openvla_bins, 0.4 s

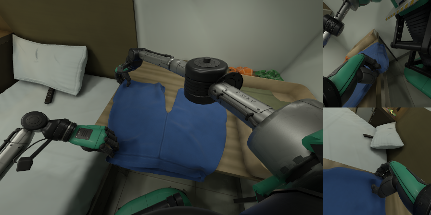R -204 -132 696, -5 63 77, -87 -40 27, 34, tips 16 28 122, 21 74 124, 4 79 124, -12 79 122, -27 80 109. L -183 159 448, 29 62 73, -95 14 26, 0, tips 14 -52 119, 27 -55 125, 4 -59 126, -13 -51 122, -27 -53 110. Base. Head -20 43. Camera 1266, 5 -63 -78

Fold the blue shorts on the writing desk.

128 128 128 128 128 128 98 127 120 130 128 131 129 128 128 129 128 128 128 128 128 128 128 128 128 128 128 128 0 128 128 128 128 128 128 128 128 128 128 128 128 128 128 128 128 128 128 128 128
